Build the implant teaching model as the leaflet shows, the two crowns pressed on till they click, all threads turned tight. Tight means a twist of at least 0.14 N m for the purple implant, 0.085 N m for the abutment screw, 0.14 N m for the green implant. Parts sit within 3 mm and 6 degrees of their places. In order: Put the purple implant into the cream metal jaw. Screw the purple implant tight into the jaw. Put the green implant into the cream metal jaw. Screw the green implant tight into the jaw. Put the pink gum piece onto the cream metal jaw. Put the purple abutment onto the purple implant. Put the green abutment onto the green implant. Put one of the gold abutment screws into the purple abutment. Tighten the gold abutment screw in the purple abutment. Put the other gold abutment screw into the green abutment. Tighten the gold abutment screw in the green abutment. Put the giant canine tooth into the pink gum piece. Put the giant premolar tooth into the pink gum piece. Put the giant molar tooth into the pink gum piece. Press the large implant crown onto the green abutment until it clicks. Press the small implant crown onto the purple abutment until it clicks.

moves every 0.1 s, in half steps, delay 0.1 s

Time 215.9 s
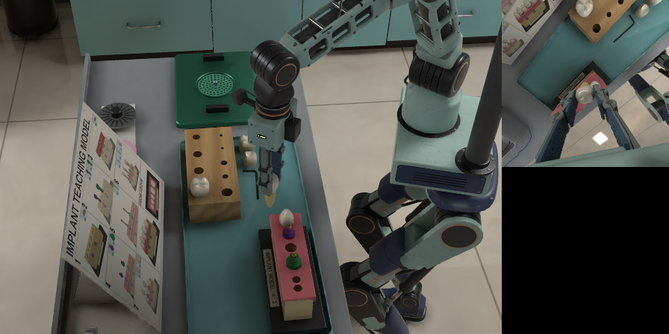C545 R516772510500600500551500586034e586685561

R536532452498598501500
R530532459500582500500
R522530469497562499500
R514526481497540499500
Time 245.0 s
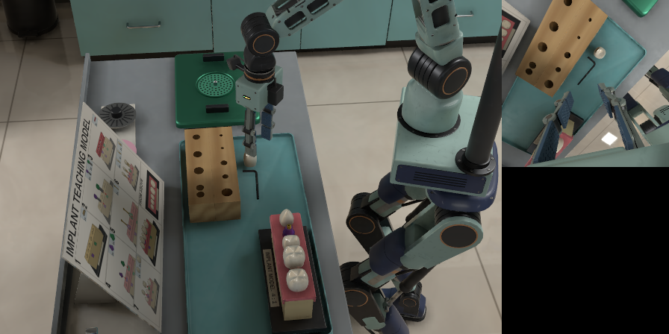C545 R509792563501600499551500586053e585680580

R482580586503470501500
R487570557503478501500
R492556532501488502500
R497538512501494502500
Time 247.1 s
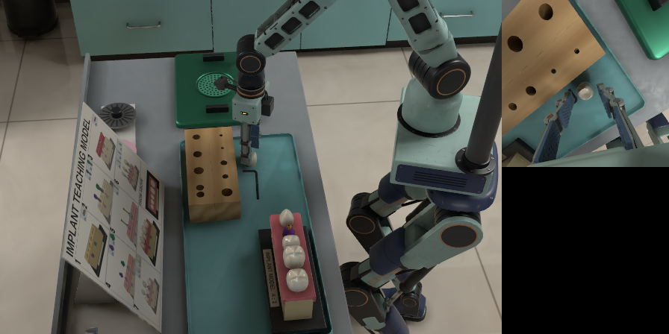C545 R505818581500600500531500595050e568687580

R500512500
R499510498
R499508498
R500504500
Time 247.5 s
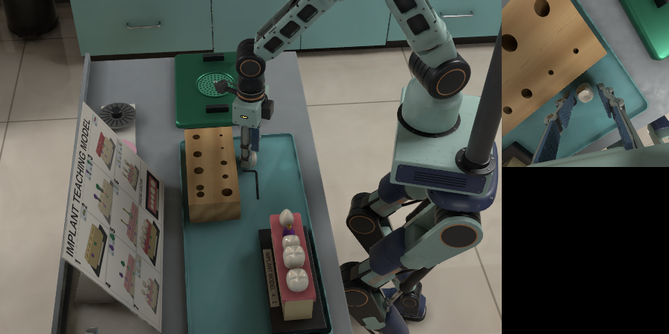C545 R505820581500600500531500595050e566688580

hold
hold
R500500500500500500460
R500500500500500500460
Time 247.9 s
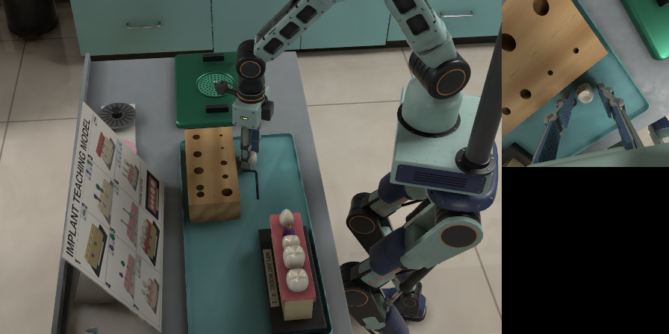C545 R505821581500600500531500595050e566688580

R500500500500500500460
R500500500500500500460
hold
hold
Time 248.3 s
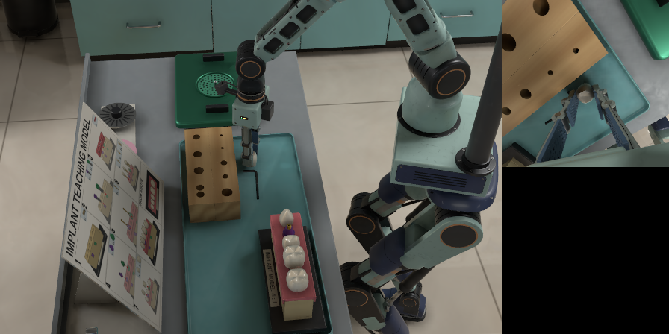C545 R505821581500600500531500595031e566688580

hold
R504498500
R513496499
R517496499
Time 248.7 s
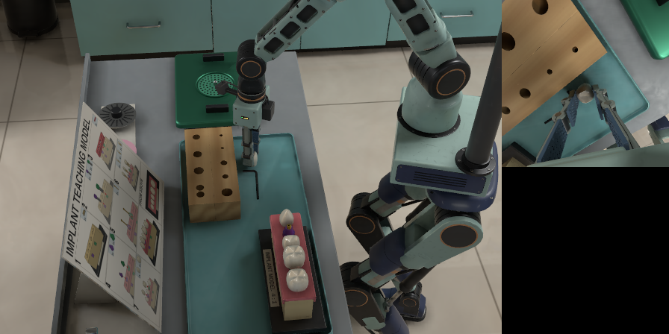C545 R505821581500600500531500595030e566688580

R520498500
R513502501
R506504499
R500504500
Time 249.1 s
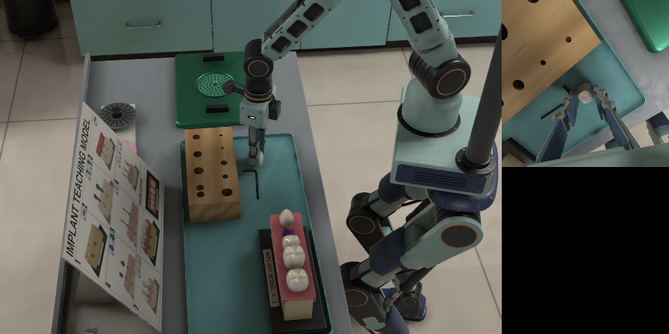C545 R509820581500600500531500595030e569686580

hold
hold
R500500500500500500517
hold
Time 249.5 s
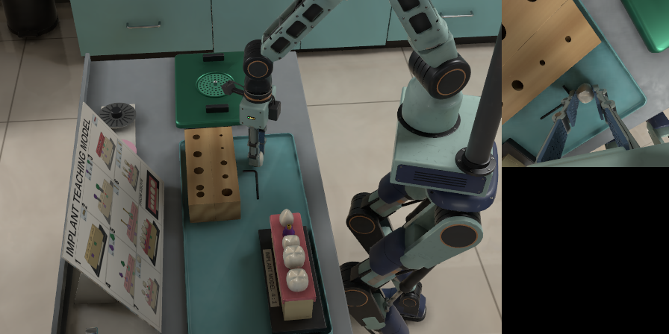C545 R509821581500600500531500595030e568686580

hold
hold
hold
R500500500500506500500
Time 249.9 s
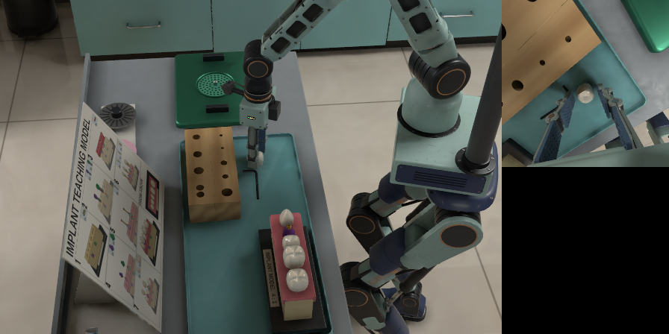C545 R509821581500600500531500595047e568686580

R500500500500512500500
R500500500500526500500
R500500500500542500500
R500500500500558500500
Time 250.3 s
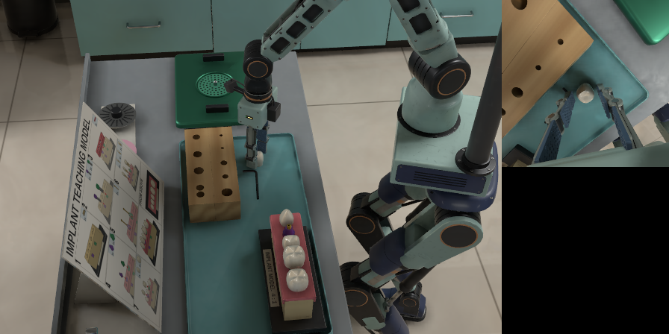C545 R509821581500600500545500589047e569686579

R500502500500572500500
R502502499500580500500
R500500500498580501500
R500498500498574501500
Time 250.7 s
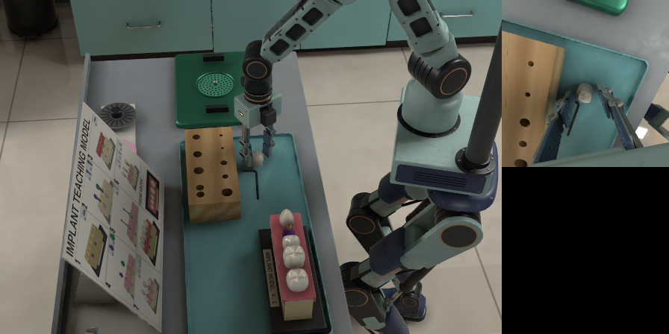C545 R509821581500600500585500552047e569687576

R500500500500562500500
R499500498500544500500
R499500498500528500500
R501500502500514500500
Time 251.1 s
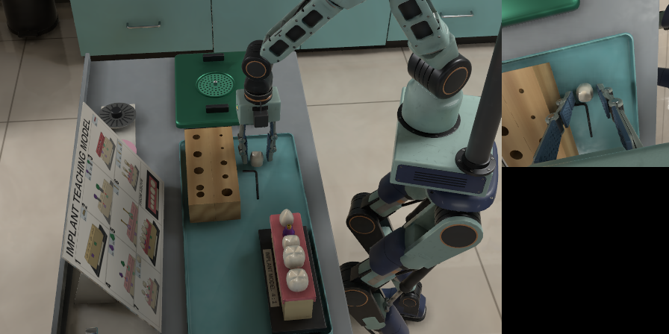C545 R509821581500600500599500513047e569688572

hold
R500500500500502500500
hold
hold
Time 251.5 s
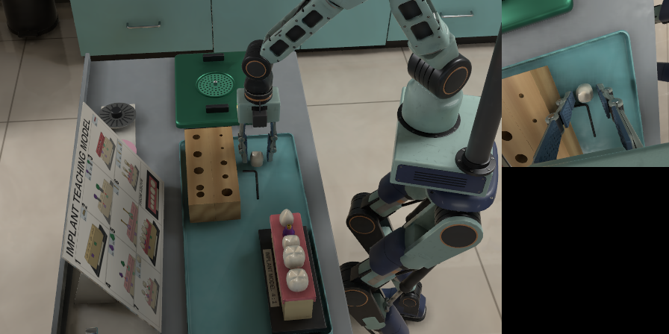C545 R509821581500600500600500508047e569688572

R500500500500502500500
R500500500500508500500
R498502501500512500500
R498502501500512500500
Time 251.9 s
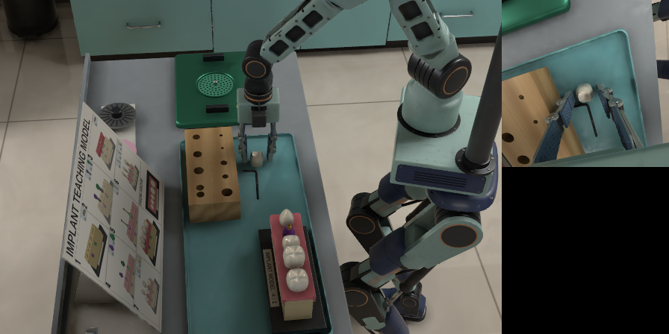C545 R509821581500600500600500504047e569688571

R500502500500508500500
hold
R500500500
hold
R500500500500500500460
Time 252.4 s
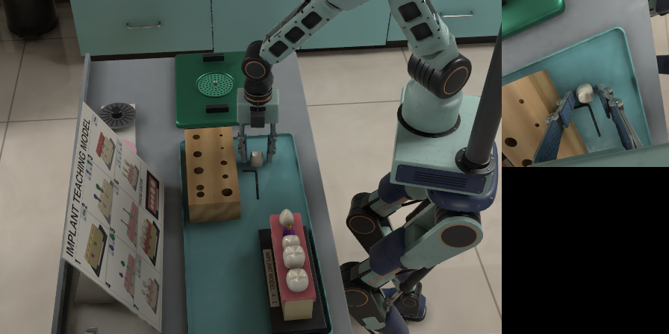C545 R509821581500600500600500499047e569688571

R500500500500500500460
R500500500500500500460
R500500500500500500464
hold
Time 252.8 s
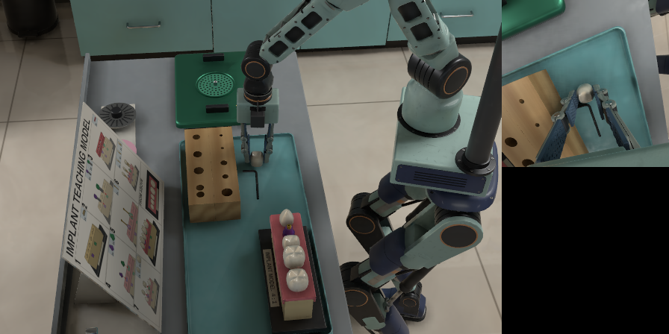C545 R509821581500600500600500499032e569688571

hold
hold
hold
Re499498513
Re498494527
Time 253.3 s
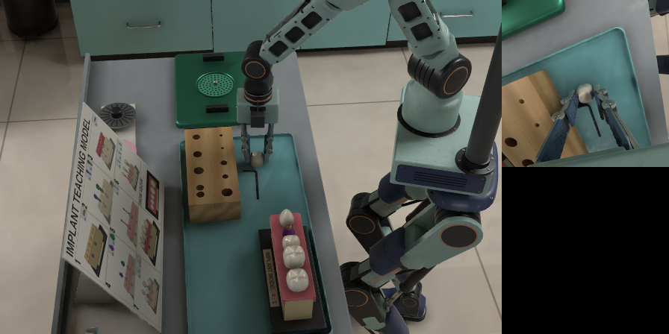C545 R509821581500600500600500499031e569688571

Re497494529
R500498500e499494529
R500490500e506494524
R500476500e514490518
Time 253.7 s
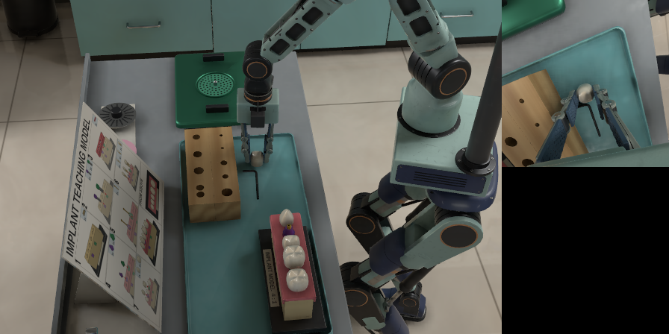C545 R509821581500600500600500499031e569687577

R500456500
R500434500
R502414499
R501398497
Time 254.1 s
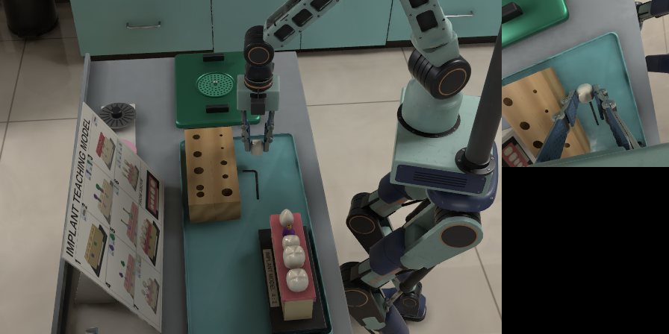C545 R509809581500600500600500499031e575683580

R502394488
R505398476
R510412452
R514428427499496498500
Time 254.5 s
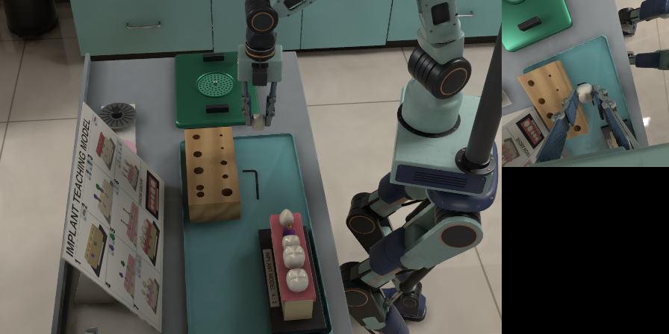C545 R509787577499600500600501499031e587678585

R519450403
R523470386499496498500
R523486381500494500500
R500500500500500500500
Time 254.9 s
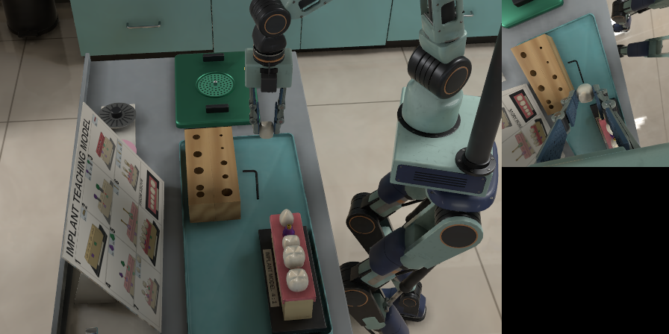C545 R514777555500600500600500502031e592677583

hold
hold
hold
hold
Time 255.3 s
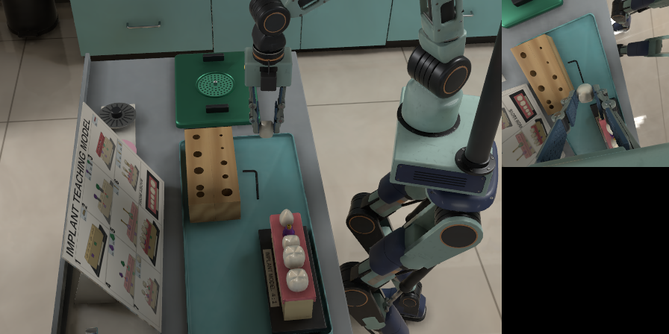C545 R513777559500600500600500501031e592677584

R498500501
R501502491
R504504479
R509508459500498500500
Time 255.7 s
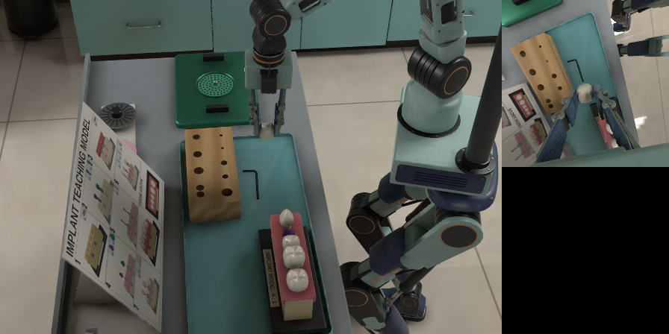C545 R514777557500600500600500501031e592677583

R513512438500496500500
R516516419500496500500
R518516405500496500500
R521518400498496501500
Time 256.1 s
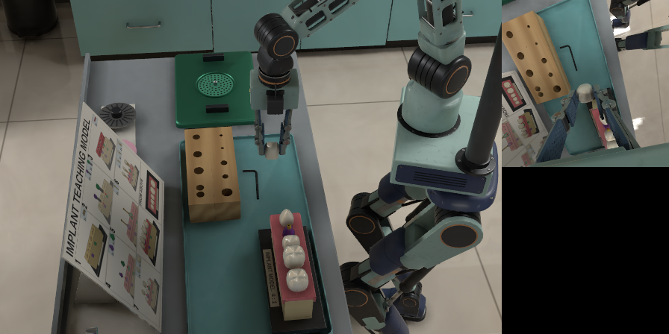C545 R517780542500600501600500504031e591678580

R520518398497496499500
R521518400497494499500
R519518403e476516464
R518518414498496501500
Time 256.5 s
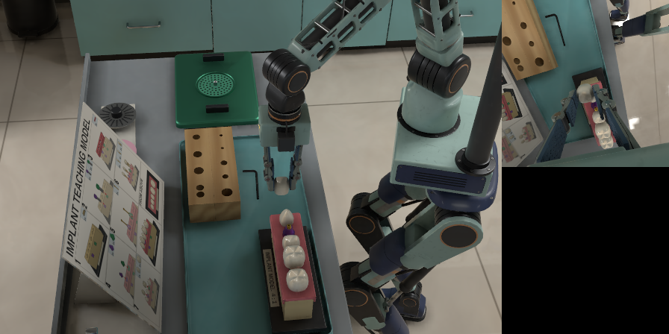C545 R521784520500600501600500508031e586681571

R514518431
R510516452498498501500
R505512472
R502508488
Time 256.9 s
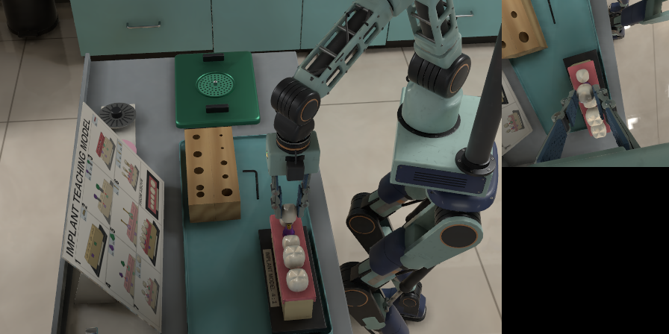C545 R525788507500600500600500509031e583684564

R500506496
R500502500
hold
hold
R500502500500498500500
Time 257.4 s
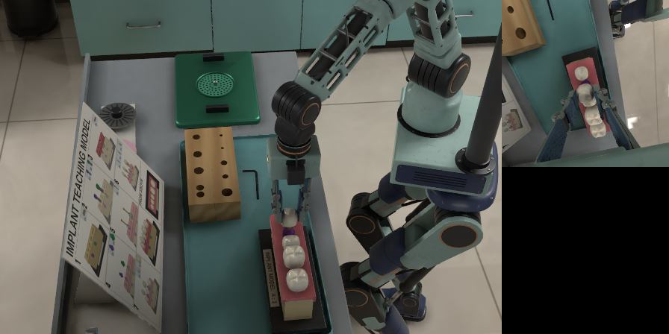C545 R525789506500600500600500509031e582685563

R500508500
R500512500
R500512500
R502510499
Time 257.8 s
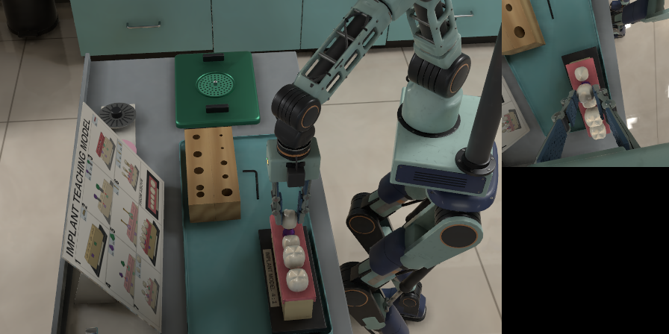C545 R525791506500600500599500510031e582685563

R500510500
R500512500
R500512500
R500510500
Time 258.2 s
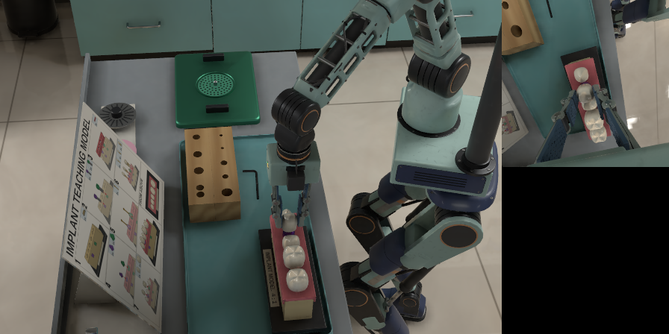C545 R525793506500600500599500510031e581686562

R500510500
R500512500
R500512500
R500510500
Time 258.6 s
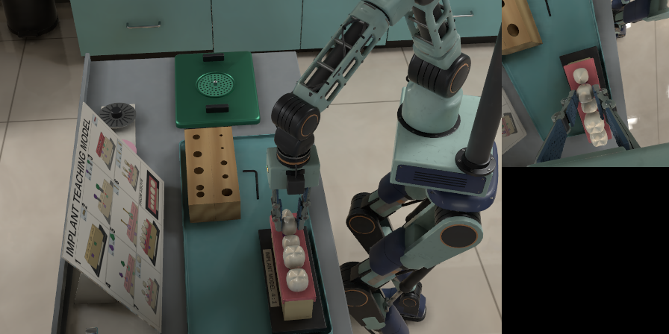C545 R525796506500600500599500510031e581686561

R500510500
R500510500
R500514500
R500518500
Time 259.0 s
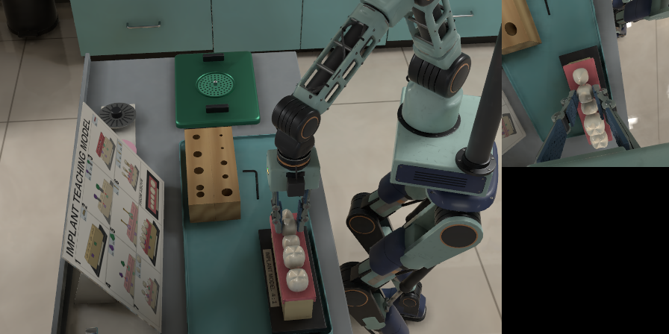C545 R525797506500600500599500510031e580686561

R499500498
R500500500
hold
hold
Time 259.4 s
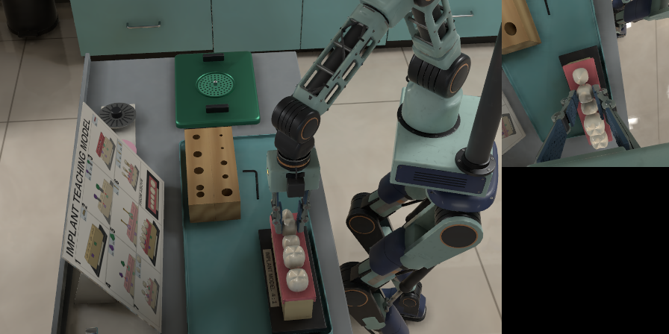C545 R525797505500600500599500510031e580687561

hold
hold
hold
R498498501
R498494501
hold
hold
R500500500
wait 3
R500500500500500500540
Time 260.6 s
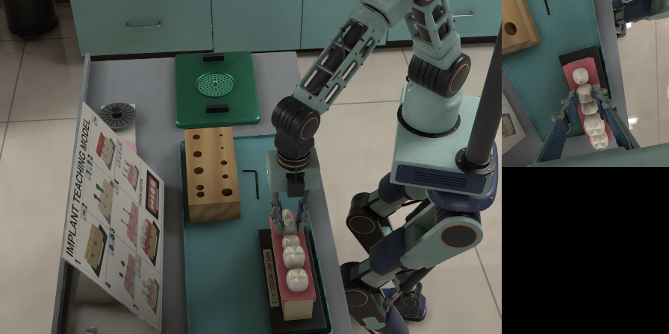C545 R525797505500600500599500510031e580687561

R500500500500500500540
R501500502500500500540
R501500502500500500535
R500500500
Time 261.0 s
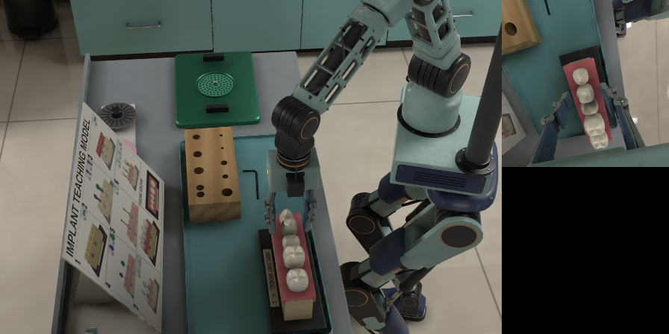C545 R525797506500600500599500510065e580687561

hold
R499496503
R494486511
R484470524
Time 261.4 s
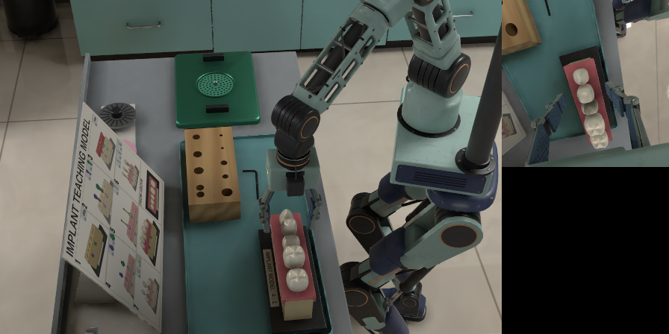C545 R525796506500600500599500510080e580686561

R472454542
R460446560
R450442576
R448448581
